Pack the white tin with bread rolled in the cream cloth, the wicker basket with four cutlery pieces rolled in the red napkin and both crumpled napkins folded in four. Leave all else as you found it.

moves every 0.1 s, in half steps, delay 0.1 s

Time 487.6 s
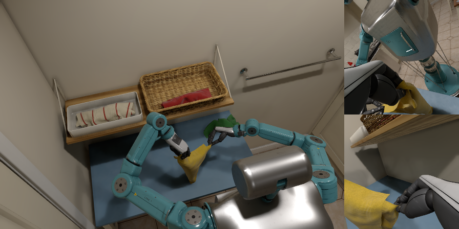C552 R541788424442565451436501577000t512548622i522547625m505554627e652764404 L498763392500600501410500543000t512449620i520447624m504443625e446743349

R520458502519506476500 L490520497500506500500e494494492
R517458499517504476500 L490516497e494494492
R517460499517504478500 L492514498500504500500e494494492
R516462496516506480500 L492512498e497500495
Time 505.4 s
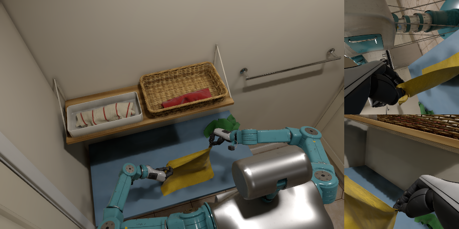C552 R538790424455589492451483586000t509551621i520541622m503557629e645762408 L481804398538559571412500547000t511448619i520446624m504441625e437754310

R486562544516508511500 L488554536497484503500e510528524
R485562546516508511500i498483490 L487554538495484503500
R485562546516508509500 L487550540496484501500
R484560550516508509500t510528483 L487548540496484501500
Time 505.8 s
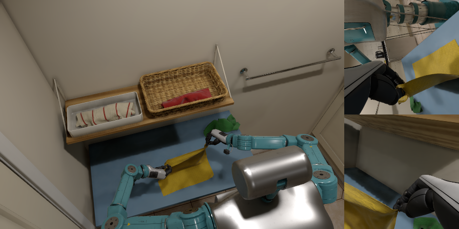C552 R535803434449586504458471586000t509551621i520541622m503557629e643771403 L478815406529562573407501537000t511448619i520446624m504441625e440760315

R484558550516506511500i498483489 L486548542497484503500
R484556550516506511500 L488546542497482503500
R484554550516506509500e470538475 L489544540496482501500
R484552550514506508500i498484490e463536475 L489540540496484501500
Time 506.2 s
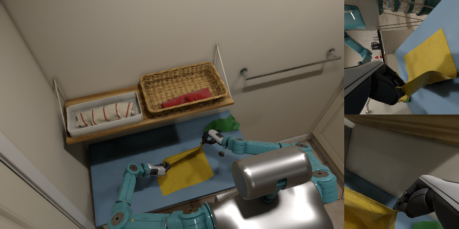C552 R531814443444582514463461584000t509551621i520540622m503557629e637780398 L475824414521564574404500527000t511448619i520446624m504441625e444767322

R484548550514506508500e460536472 L489538540496486501500
R485546546514506508500 L489536539496486501500
R486544544514504508500 L490532535496486501500
R486540544513504506500 L490530535496486501500
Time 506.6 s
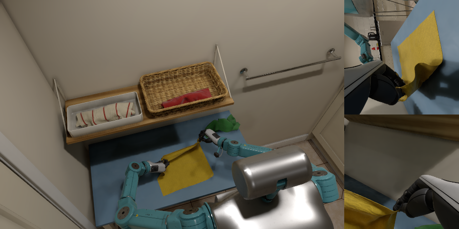C552 R528823453440577524468450581000t509551621i520540622m503557629e628787392 L473832422513566574401501517000t511448619i520446624m504441625e449771329

R486536542511504505500 L491528533496486501500
R488532536511504505500 L492524529498488501500
R489526532511504505500 L493520525498490501500
R493522531510504503500 L494518523498490501500
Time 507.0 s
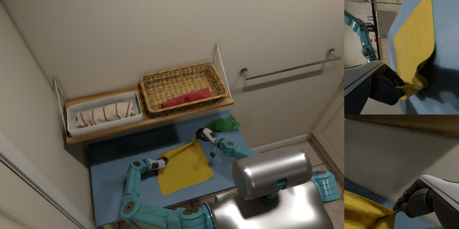C552 R525830462438572531472443577000t509551621i520540622m503557629e613793383 L471837429506568573400500508000t511448619i520446624m504441625e453774335

R496526524 L495516519498492501500
R500528523504504501500 L495514517498492501500
R496522515503504503500 L496510515498494499500
R494510507503502503500 L497506510498496499500
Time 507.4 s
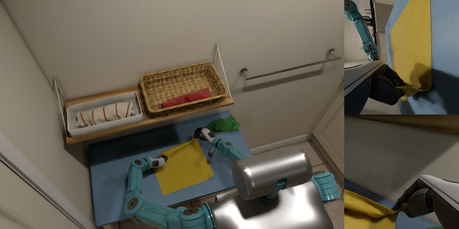C552 R524836467437570535474439575000t509551621i520541622m503557629e596790379 L470841433502569572400500502000t511448619i520446624m504441626e456775339

R499500504
L501500498
hold
hold
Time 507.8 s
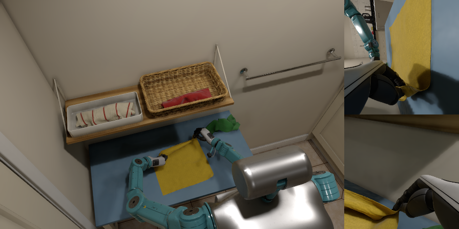C552 R523836467437569536475438574000t509551621i520540622m503557629e595789379 L469841433501570572400500501000t511448619i520446624m504441625e456775339

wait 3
Lt508478487
Lt507486492i500515493m501510495
Lt505505501i500501498m500501498
Lt504522505i500489501m500493500
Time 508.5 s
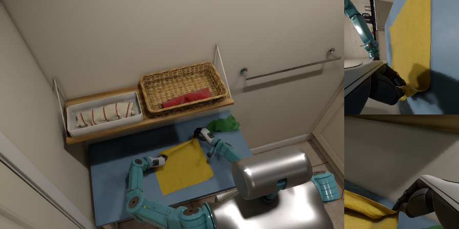C552 R523836467437569536475438574000t509551621i520540622m503557629e595789379 L469841433501570572400500501000t512449619i522446623m504440625e456775339

Lt503526506i499485502m500491500
Lt504526504i499486501m500492500
Lt501511501i500494501m500497500
Lt500502500i500499500
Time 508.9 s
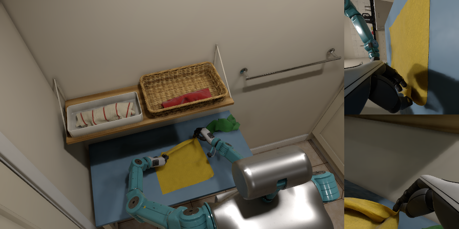C552 R523836467437569536475438574000t509551621i520540622m503557629e595789379 L469841433501570572400500501029t516476624i521431625m504432625e456775339

hold
Li500501500
Lt500499500i500501500
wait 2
L502494494e488492492
